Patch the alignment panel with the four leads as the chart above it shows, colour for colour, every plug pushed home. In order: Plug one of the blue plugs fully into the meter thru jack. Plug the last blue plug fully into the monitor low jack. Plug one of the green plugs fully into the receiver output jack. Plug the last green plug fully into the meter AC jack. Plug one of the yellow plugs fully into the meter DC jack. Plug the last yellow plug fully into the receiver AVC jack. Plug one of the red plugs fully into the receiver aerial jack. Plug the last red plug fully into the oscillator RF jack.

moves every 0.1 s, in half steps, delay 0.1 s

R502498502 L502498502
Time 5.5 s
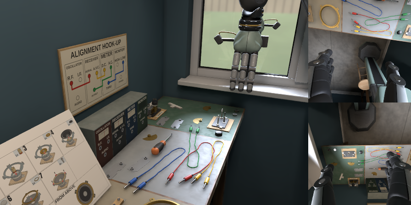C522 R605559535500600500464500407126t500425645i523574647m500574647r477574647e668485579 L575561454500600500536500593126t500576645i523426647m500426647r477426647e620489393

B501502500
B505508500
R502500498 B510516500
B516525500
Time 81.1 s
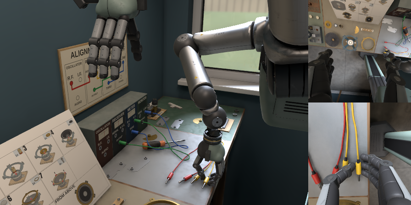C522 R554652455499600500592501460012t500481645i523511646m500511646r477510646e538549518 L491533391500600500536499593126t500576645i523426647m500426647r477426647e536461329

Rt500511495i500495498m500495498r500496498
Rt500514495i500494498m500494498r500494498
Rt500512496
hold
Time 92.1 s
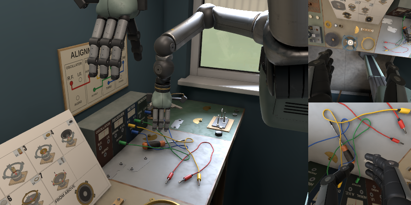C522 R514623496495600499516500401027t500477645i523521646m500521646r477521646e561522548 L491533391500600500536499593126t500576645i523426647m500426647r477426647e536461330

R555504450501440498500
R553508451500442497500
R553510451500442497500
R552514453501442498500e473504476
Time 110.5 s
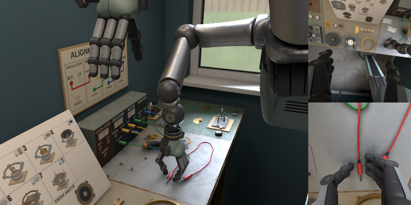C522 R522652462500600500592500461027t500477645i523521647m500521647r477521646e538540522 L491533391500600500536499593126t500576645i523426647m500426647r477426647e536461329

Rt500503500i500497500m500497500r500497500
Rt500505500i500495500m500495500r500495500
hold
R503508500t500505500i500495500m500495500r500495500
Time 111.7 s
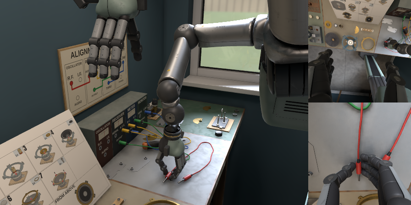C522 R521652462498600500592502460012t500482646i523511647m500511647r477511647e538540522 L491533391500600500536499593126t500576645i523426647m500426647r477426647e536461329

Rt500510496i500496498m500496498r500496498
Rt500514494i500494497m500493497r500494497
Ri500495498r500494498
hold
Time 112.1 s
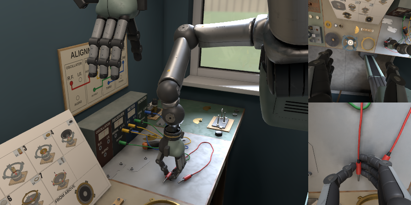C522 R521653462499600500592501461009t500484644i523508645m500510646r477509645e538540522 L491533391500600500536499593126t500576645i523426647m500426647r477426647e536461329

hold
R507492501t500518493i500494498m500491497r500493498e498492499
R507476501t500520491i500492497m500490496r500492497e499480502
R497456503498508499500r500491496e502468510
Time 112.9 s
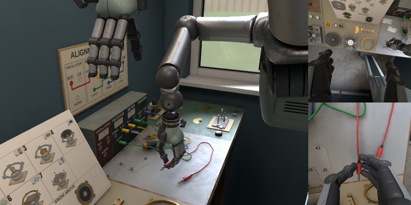C522 R520639464500600500583500444008t500486644i523507645m500511647r477509646e539533524 L491533390500600500536499593126t500576645i523426647m500426647r477426647e536461329

R475454526500550500500
R471466527500550500500
R468476530500550500500
R464486535501550498500
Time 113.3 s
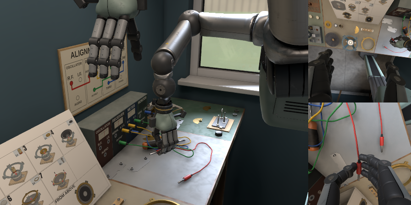C522 R513630469499600500557500418008t500486644i523507645m500511647r477509646e542528529 L491533391500600500536499593126t500576645i523426647m500426647r477426647e536461329

R464492535500550500500
R463498534502550501500e503504505
R461502535502550501500e502506501
R460504537500550500500e500504503
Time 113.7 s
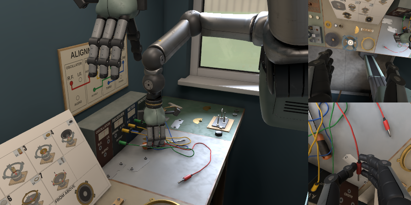C522 R503629478500600500517500401008t500486644i523507645m500511647r477509646e544529531 L491533391500600500536499593126t500576645i523426647m500426647r477426647e536461329

R457504537500550500500e497506500
R451504537502550501500e491494492
R448506535502546501500e486492485
R447504530500534503500
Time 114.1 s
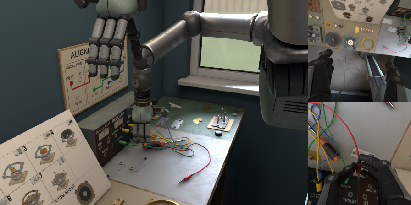C522 R492631486500600500480500402008t500486644i523507645m500511647r477509646e543528530 L491533391500600500536500593126t500576645i523426647m500426647r477426647e536461329

R455504524500520500500
R470502516500510500500
R484500510
R495500506
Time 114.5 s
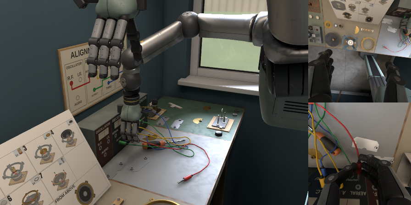C522 R485632489500600500470500405008t500486644i523507645m500511647r477509646e541529527 L491533391500600500536499593126t500576645i523426647m500426647r477426647e536461329

hold
R503498500
hold
hold
R496498502
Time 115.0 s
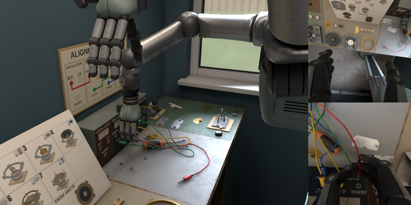C522 R484632490500600500470500405008t500486644i523507645m500511647r477509646e541529527 L491533391500600500536499593126t500576645i523426647m500426647r477426647e536461329

R490500505
R489500506499502502500
R489500506
R489498506
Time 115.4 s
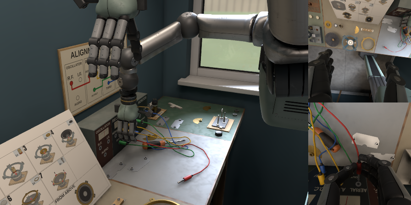C522 R481632491499600500469500405008t500486644i523507645m500511647r477509646e540530526 L491533391500600500536499593126t500576645i523426647m500426647r477426647e536461329

R490498505
R490498505
R490500505
R489500506
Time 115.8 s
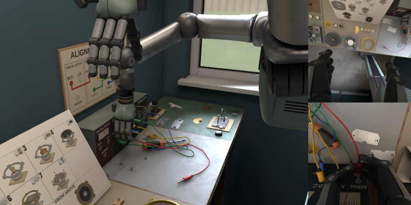C522 R479632492499600500470500405008t500486644i523507645m500511647r477509646e539530525 L491533391500600500536499593126t500576645i523426647m500426647r477426647e536461329

R488498508
R488498508
R489498506
hold
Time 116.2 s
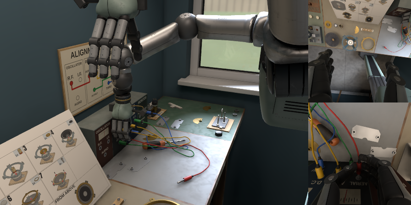C522 R476632493499600500470500405008t500486644i523507645m500511647r477509646e538530522 L491533391500600500536499593126t500576645i523426647m500426647r477426647e536461329

hold
hold
Rt500517492i500494497m500490496r500492497
R503500500t500508496i500501499m500496498r500499499
R510502498502506504500t500499500i500508501m500504500r500506501
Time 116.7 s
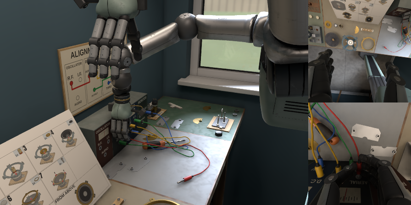C522 R476632493499600500469500405008t500486644i523508645m500512647r477509646e538530522 L491533391500600500536499593126t500576645i523426647m500426647r477426647e536461329

R515502495502512507500t500495501i500510501m500506500r500509501
R521504492502514507500t500495501i500509501m500506500r500508501
R521504492502514507500t500495501i500505501m500504500r500505500
Rm500501500r500502500
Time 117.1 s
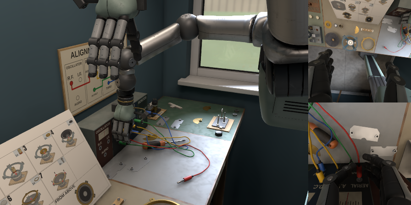C522 R478633492495600502462500408018t500482645i523517646m500517647r477517647e540531525 L491533391500600500536499593126t500576645i523426647m500426647r477426647e536461329

R506498500502502501500t500499500
hold
hold
hold
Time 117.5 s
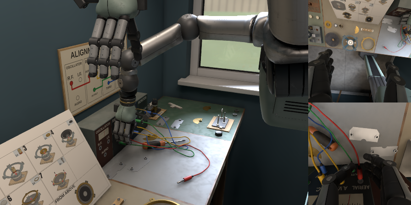C522 R479633492494600503459500409020t500480645i523518647m500518647r477518647e540531526 L491533391500600500536499593126t500576645i523426647m500426647r477426647e536461329

R503498500
Rt500502500i500498500m500498500r500498500
Rt500505500i500494500m500495500r500495500
Rm500495500r500495500
Rt500505500i500494500m500495500r500495500
Rt500505500i500494500m500495500r500495500
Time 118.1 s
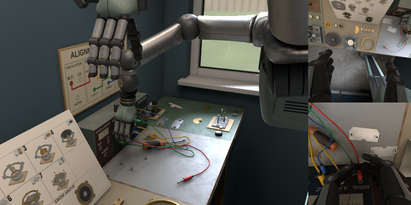C522 R479633492494600503459500409012t500484645i523513647m500513647r477514647e540531526 L491533391500600500536499593126t500576645i523426647m500426647r477426647e536461329

Rt500505500i500494500m500495500r500495500
Rt500499500i500494500m500495500r500499500
Rt500499500i500495500m500495500
Rt500505498i500498499m500498499r500496498
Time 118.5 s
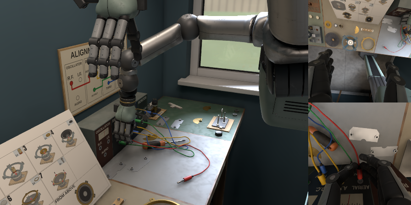C522 R479633492494600503460500409005t500487645i523507647m500509647r477512648e540531526 L491533391500600500536499593126t500576645i523426647m500426647r477426647e536461329

Rt500512495i500496497m500496497r500492497
Rt500518492i500494496m500493496r500490496
Rt500518492i500493496m500492496r500489496
R502498501i500495498
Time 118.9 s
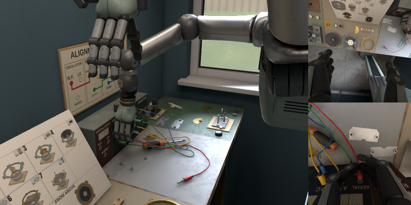C522 R479633492494600503460500409001t500489644i523503645m500508646r477511647e540531526 L491533391500600500536499593126t500576645i523426647m500426647r477426647e536461329

R499498504t500515493
R495498506
R488498508
R484498510
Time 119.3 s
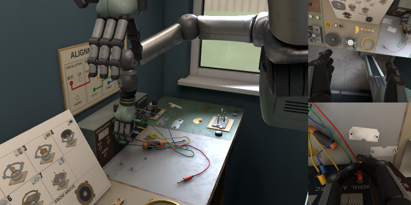C522 R479633492494600503460500408001t500490644i523502645m500509646r477511647e540531526 L491533390500600500536499593126t500576645i523426647m500426647r477426647e536461329

R481498510
R477498511500502503500
R477498511
R477498511
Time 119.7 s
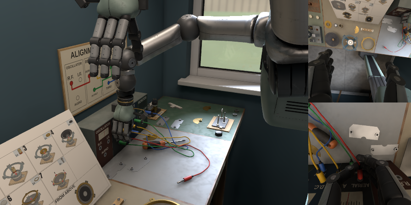C522 R476633493494600502460500408001t500490644i523501644m500508646r477512647e539532524 L492533390500600500536499593126t500576645i523426647m500426647r477426647e536461329

R482498508
R482498508
hold
hold
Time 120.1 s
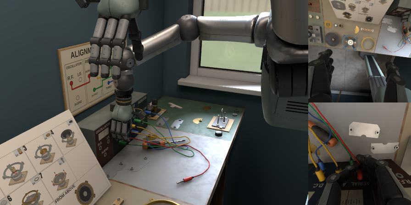C522 R476633493495600502460500408001t500490644i523501644m500508646r477512647e539532523 L492533390500600501536499593126t500576645i523426647m500426647r477426647e536461330

hold
R495498503t500512494i500500499m500493497r500490496e499490502
R503496500t500503498i500508501m500501499r500498498e505488507
R504498498t500492500i500517502m500509500r500506499e503496505
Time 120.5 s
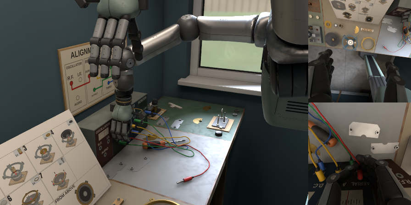C522 R476633493494600502460500409001t500490644i523501644m500508646r477512647e539531524 L492533390500600500536499593126t500576645i523426647m500426647r477426647e536461330

R505494497t500488501i500519502m500512500r500509499
R512478495t500487501i500514502m500511501r500509500
R525460490r500505501
R547454480500496500500t500496500m500502500r500502500
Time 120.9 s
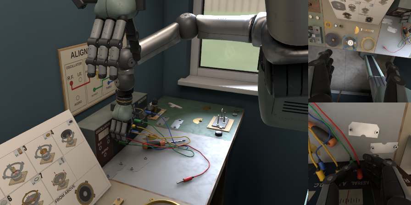C522 R477631493493600503459500409023t500479645i523520646m500520647r477520646e540528527 L491533391501600500536499593126t500576645i523426647m500426647r477426647e536461329

R569458467500490500500t500499500i500501500
R585472457498480499500
R592484450498468496500
R596492445498458496500e511488512
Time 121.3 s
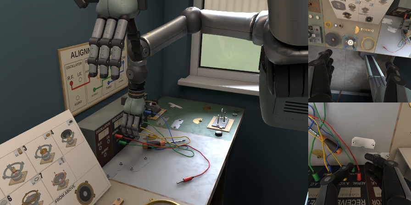C522 R490623486493600502467499406027t500477645i523521647m500521646r477521646e544525532 L491533390500600501536499593126t500576645i523426647m500426647r477426647e536461329

R597498444500454497500e505490504
R597506444501452496500e497498497
R596514445500450494500e492506491
R593526448500450494500
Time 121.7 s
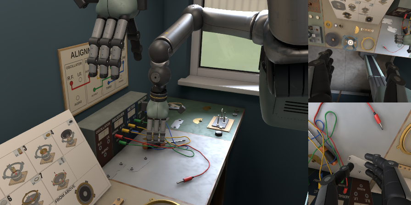C522 R513623472496600500505500400027t500477645i523521647m500521646r477521646e545523533 L491533391500600500536499593126t500576645i523426647m500426647r477426647e536461329

R590540449500452494500
R582552452500456497500
R575564457500460497500
R562562466500470497500
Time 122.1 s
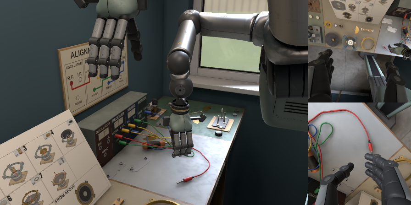C522 R529632463498600499535500406027t500477645i523521647m500521646r477521646e542529529 L491533391500600500536499593126t500576645i523426647m500426647r477426647e536461329

R544550477501480498500
R529536485e490526481
R518524492e495516490
R508510497e498506499
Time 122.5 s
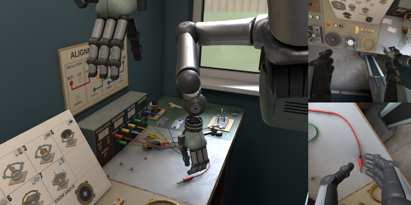C522 R539643457500600500550500414027t500477645i523521647m500521646r477521646e538538522 L491533390500600500536499593126t500576645i523426647m500426647r477426647e536461329

hold
hold
hold
R497510500
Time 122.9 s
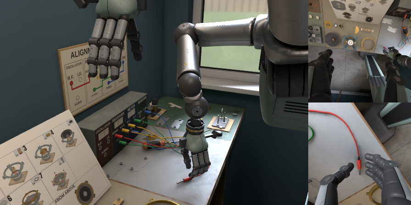C522 R540644457500600500550500413027t500477645i523521647m500521646r477521646e538539522 L491533391500600500536499593126t500576645i523426647m500426647r477426647e536461329

R491522498
R491534498
R496536499
R500530500
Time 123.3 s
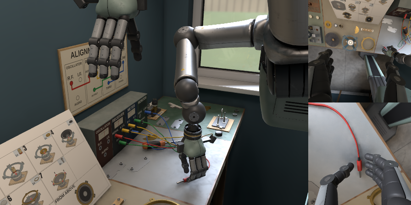C522 R538651456500600500550500413027t500477645i523521647m500521646r477521646e538544521 L491533390500600500536499593126t500576645i523426647m500426647r477426647e536461329

R502518501500500500500
hold
Rt500501500
hold
